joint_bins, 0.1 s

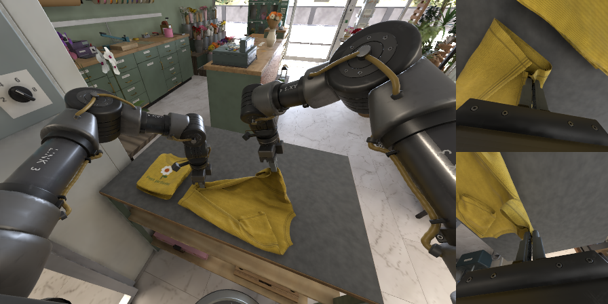R joints 115 -8 -136 77 -69 37 -88, 555 -124 947, -10 -33 -94, 96 -30 0, 5. L joints 95 17 -116 91 -65 4 80, 538 158 825, -1 0 -100, 99 11 -1, 4. Torso joints 703. Base. Camera 133 8 1404, 73 7 -68, 10 -100 0

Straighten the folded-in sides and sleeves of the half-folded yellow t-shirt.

128 128 128 128 128 128 128 13 129 126 127 122 127 134 119 12 128 128 128 128
